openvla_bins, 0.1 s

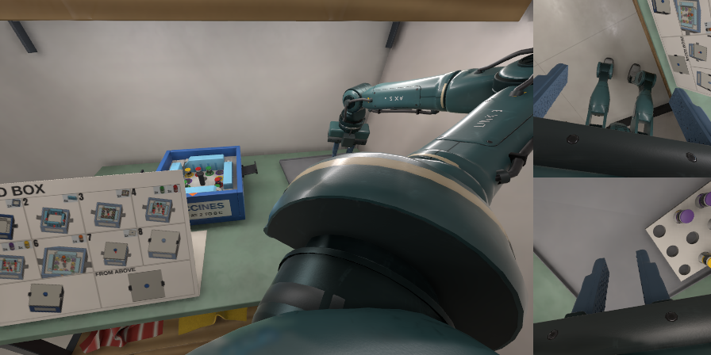R 253 -74 673, 6 64 76, 97 13 -19, 31. L -430 63 114, 0 79 61, 51 -53 68, 110. Base. Head -59 38. Camera 1309, 0 -79 -61

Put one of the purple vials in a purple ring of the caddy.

146 132 130 128 137 135 72 128 128 128 128 128 128 255 128 128 128 128 128
